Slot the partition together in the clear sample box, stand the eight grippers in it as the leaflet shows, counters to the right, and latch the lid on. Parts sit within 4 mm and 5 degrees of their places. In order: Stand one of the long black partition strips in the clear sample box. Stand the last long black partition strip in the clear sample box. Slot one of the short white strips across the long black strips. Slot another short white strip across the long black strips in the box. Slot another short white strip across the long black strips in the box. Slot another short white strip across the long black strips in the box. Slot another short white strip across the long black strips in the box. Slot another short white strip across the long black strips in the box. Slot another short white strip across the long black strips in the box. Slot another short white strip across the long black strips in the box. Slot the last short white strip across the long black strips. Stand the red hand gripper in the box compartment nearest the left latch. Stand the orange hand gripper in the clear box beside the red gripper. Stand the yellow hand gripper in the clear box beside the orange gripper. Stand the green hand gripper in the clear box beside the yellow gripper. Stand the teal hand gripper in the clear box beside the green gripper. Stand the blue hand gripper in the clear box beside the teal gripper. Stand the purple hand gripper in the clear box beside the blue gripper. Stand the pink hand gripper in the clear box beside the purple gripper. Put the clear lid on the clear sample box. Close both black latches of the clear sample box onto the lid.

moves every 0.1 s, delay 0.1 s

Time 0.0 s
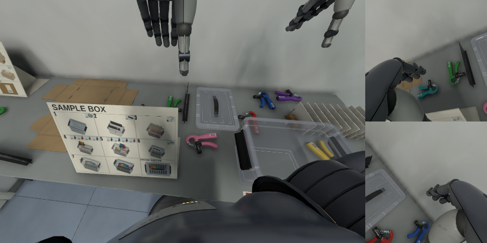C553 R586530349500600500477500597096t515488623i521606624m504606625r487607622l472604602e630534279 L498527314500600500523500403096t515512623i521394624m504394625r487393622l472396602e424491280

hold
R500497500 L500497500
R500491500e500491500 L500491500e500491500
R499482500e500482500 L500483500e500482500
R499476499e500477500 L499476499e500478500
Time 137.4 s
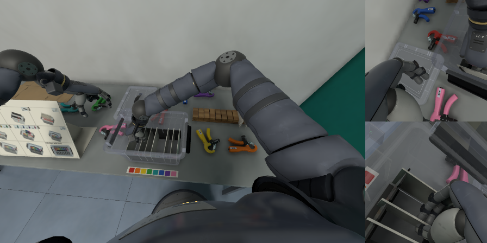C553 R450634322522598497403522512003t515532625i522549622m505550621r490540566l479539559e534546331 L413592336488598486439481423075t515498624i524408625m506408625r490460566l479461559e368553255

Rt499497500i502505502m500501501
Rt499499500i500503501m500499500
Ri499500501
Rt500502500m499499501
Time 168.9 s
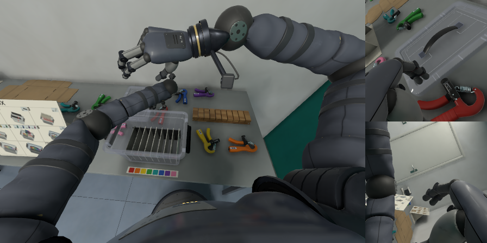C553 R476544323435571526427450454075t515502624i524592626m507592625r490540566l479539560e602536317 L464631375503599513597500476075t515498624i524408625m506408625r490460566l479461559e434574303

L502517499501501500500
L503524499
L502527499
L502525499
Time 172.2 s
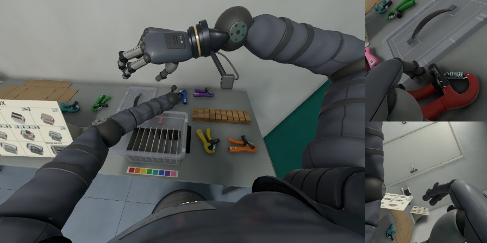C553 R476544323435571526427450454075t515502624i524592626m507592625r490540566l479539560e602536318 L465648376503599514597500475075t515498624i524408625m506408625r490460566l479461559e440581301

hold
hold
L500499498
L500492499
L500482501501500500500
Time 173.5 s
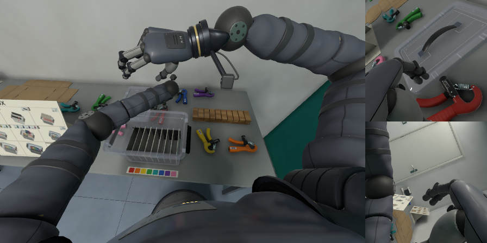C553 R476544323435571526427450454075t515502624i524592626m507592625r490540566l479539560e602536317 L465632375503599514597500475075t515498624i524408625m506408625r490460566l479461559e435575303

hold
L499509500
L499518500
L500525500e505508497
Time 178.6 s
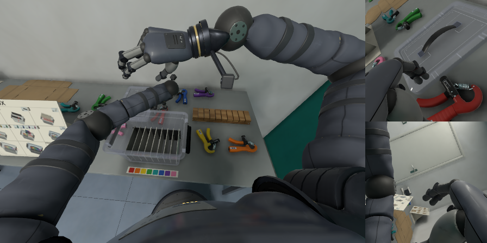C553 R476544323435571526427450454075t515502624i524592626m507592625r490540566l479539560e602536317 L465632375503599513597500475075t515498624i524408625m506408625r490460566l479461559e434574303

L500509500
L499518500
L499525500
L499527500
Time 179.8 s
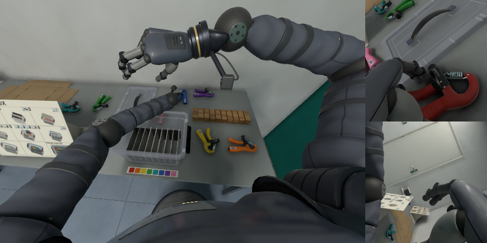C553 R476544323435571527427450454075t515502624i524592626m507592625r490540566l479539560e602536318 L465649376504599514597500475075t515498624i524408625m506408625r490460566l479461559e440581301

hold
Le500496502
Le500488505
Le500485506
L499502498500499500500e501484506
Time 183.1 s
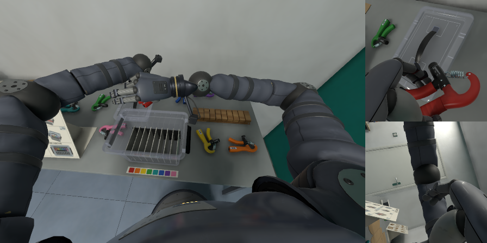C553 R459565323417547530446442440075t515502624i524592626m507592625r490540566l479539560e591565323 L457610374528595489576471442052t514488624i524420626m506421625r490459557l478459552e413547301

L486473487494515491500
L485475484493515492500
L484477482493515492500
L484479480494515492500
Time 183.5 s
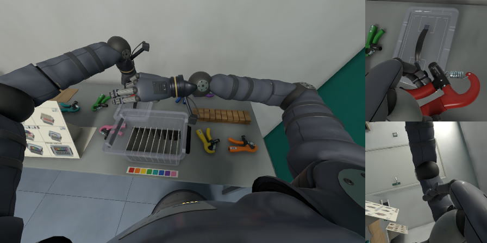C553 R459565323417547530446442440075t515502624i524592626m507592625r490540566l479539560e591565323 L451598368535589473557456430052t514488624i524420626m506421625r490457556l478458551e403544296

L484481479494515493500
L484482478493515493500
L485483476493516492500
L485483474493516492500e484497486
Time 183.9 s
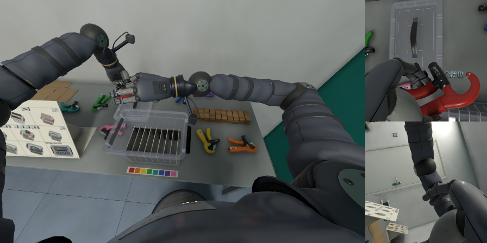C553 R459565323417547530446442440075t515502624i524592626m507592625r490540566l479539560e591565323 L443589357537581454532443424052t514488624i524420626m506421625r490457556l478458551e393544289

L485484473493515493500e485496486
L485485471493515493500
L486486468493515493500
L487487467493515494500
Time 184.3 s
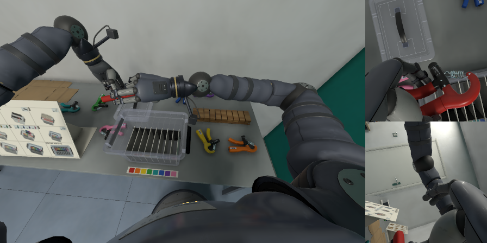C553 R459565323417547530446442440075t515502624i524592626m507592625r490540566l479539560e591566323 L437583346534573440510434425052t514488624i524420626m506421625r490457556l478458551e388543285

L487487467494514494500
L490490474495510495500
L493493482496506497500
L497496491498504499500
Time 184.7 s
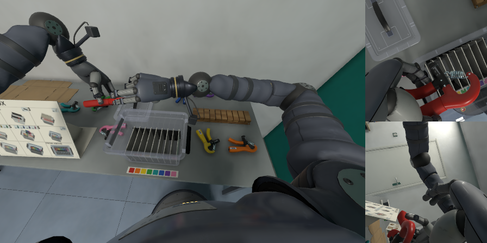C553 R459565323417547530446442440075t515502624i524592626m507592625r490540566l479539560e591566323 L432577332527565428490428431052t514488624i524420626m506421625r490457556l478458551e382544279

hold
hold
L500500500
hold
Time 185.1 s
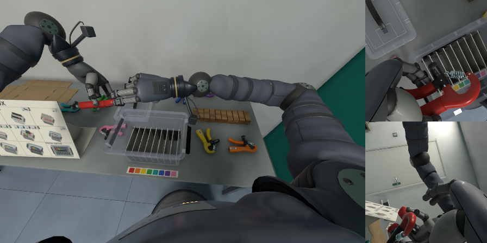C553 R459565323417547530446442440075t515502624i524592626m507592625r490540566l479539560e591566323 L431576330525563426487427433052t514488624i524420626m506421625r490457556l478458551e382544278

R494503500500501500500
R486506501500502500500
R481509504500503499500
R479510506500503499500
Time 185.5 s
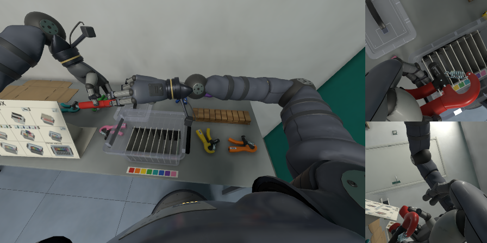C553 R454568323418548532444442441075t515502624i524592626m507592625r490540566l479539560e586560326 L431576330525563426487427433052t514488624i524420626m506421625r490457556l478458551e381544278

R480510506
R482510506
R487508506
R491506504
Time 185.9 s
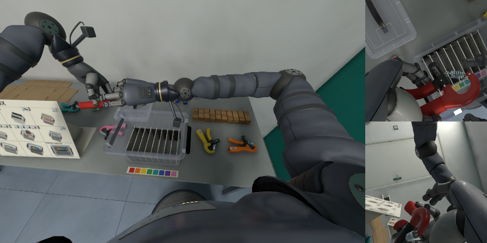C553 R447572326419548533443442442075t515502624i524592626m507592625r490540566l479539560e579559329 L431576330525563426487427433052t514488624i524420626m506421625r490457556l478458551e382544278

R494503502
hold
R500500500
hold
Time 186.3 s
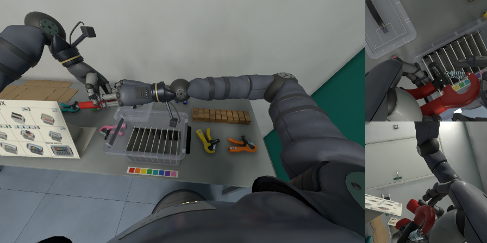C553 R445573327419548533443442442075t515502624i524592626m507592625r490540566l479539560e577561330 L431576330525563426487427433052t514488624i524420626m506421625r490457556l478458551e382544278

Rt500504500i500499500m500498500
Rt500512500i500491500m500489500
Rt500513500i500490500m500488500
Rt500512500i500490500m500488500
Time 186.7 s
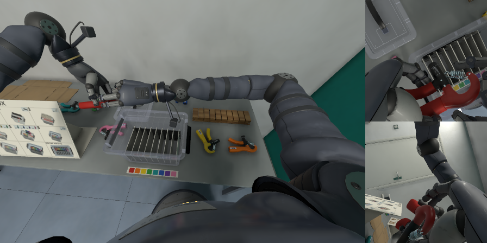C553 R445573327419548533443442442063t515508624i524587626m506586626r490540566l479539560e577561329 L431576330525563426487427433052t514488624i524420626m506421625r490457556l478458551e382544278

Rt500498500i500489500m500488500
Ri500488500m500500499 Lt504480497i499511498
Rt500509500i499498500m500497499r500500499l500500499
Rt501525497i499498499m500495498r500500497l500500497
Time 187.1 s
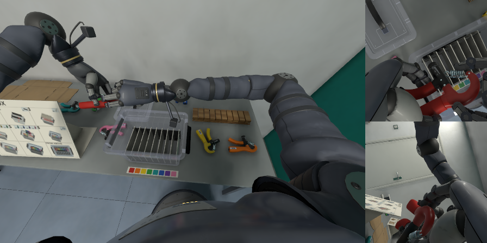C553 R445573327418548533443442442055t515507624i525576626m506578625r490540566l479539560e577561329 L431576330525563427487427433052t516487624i524420625m506421625r490457556l478458551e382544278

Rt502536493i498494498m499487497
Rt503531494i498490498r500500497l501501497
Rt503530493i498486497m500482495r500500497l501501498
Ri499486498m500481495l501501498
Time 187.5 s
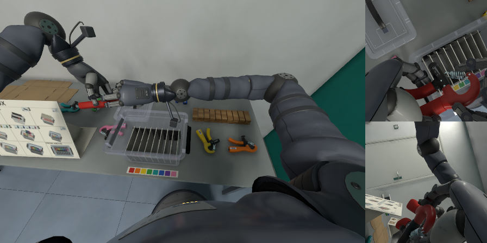C553 R445573327419548533443442442051t514514624i524579625m506580626r490540562l479540556e577561329 L431576330525563426487427433052t514487624i524420625m506421625r490457556l478458551e382544278

Rr500500497l500500498
Rl500500498 Lt503483498i499509499m500508498
Ri498488498r500501497l500500498 Lt501493500i500504500m500503500
Lt500501500i500499500m500499500
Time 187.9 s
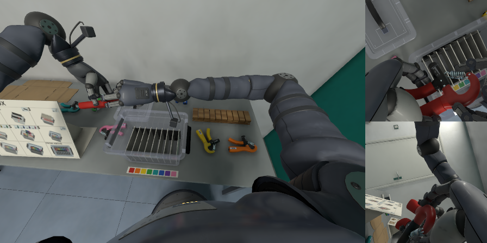C553 R445573327419548533443442442051t514513624i525578625m506580626r490541559l479540554e577561329 L431576330525563426487427433052t514488624i523420625m506421625r490457556l478458551e382544278

Rr500501498l500501498 Lt500502500i500498500m500498500
Lt501503500i500497500m500497500
Rr500501498l500501498 Lt501504500i500496500m500496500
Li500495500m500495500r500501504l500501503
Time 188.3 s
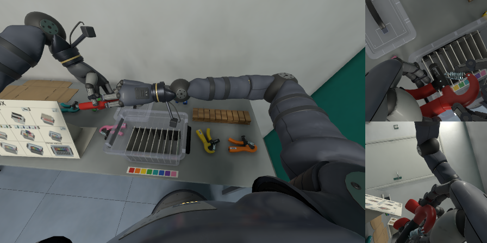C553 R445573327419548533443442442050t515514624i525578625m505579626r490541557l478541552e577561330 L431576330525563426487427433058t514490624i523417625m506418626r490457556l478458551e382544278

Li500497500
Lt501501500r500502507l501502506
L499496504t501500500r500500504l500501503
L497491510r500499503l500500503
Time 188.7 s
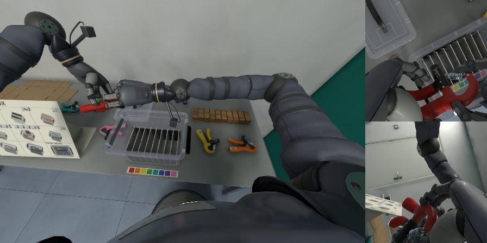C553 R445573327419548533443442442049t516514624i525578625m505578626r490542556l478542551e577561330 L431576330525563426487427433064t515493624i523414625m506414626r490459561l478460555e382544278

L497492509r500500502l500500502
hold
Re500508499
Re500514498 Lr500501501l501500501e500497501
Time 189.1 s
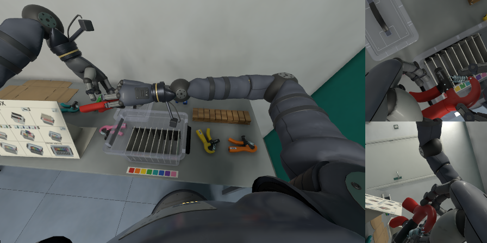C553 R445573327419548533443442442049t516514624i525578625m505578626r490542556l478542551e577562329 L430574333525563426487427433064t515493624i523414625m506414626r490459564l478460558e384543280

R503497499499501500500e502522495 L499495505500499500500r500501501
R508492501497503500500e505528492 L496486515r500501501
R514488504494507500500e507531489 L496479519503496500500r500500501l500501501
R519481507492511499500 L500474517506490501500r500500501
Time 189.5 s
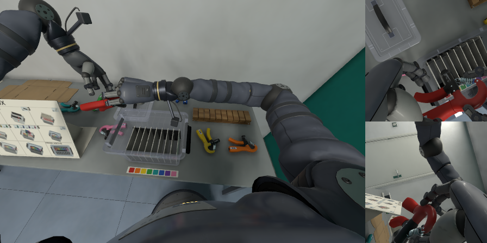C553 R447571327420550534440441446049t516514624i525578625m505578626r490542556l478542551e578569328 L429570337526563427488427432064t515493624i523414625m506414626r490460565l479460559e386540282

R522477508490513498500 L503473513508487501500
R523477507489514498500 L504473511510486501500
R521478506488514498500 L505475511510485501500
R519478506488515498500t501529494i497487498m502484495r499501500 L507476511509485501500
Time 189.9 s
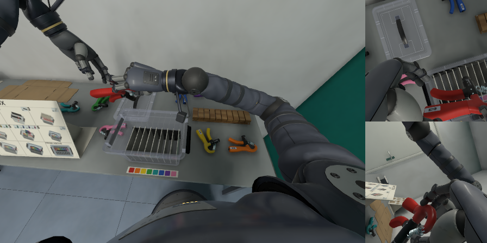C553 R458561331430559541429436472049t516514624i525578625m505578626r490542556l478542551e581580323 L431557344539573445505438422064t515493624i523414625m506414626r490460566l478461559e386533281

R516478505488515498500 L509477511509485501500
R513478504488514497500 L511477510509485501500
R509477501488514497500 L513476509508485501500e501485495
R505476498488514497500 L515475508508485502500
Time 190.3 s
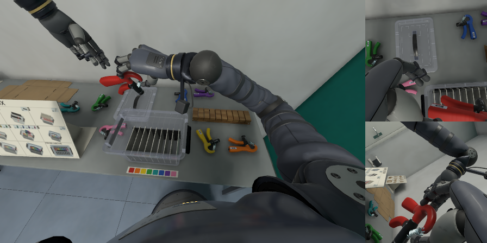C553 R464553333441568543423436496049t516514624i525578625m506578626r489543556l478542551e579579324 L435548349548579462522448418064t515493624i523414625m506414626r490460566l478461559e386530280

R500477496488514497500 L516474507508486502500
R494479495488514497500 L516474505508487502500
R489482493488514496500 L514477503506489502500
R486485492489514496500 L510483502504492501500
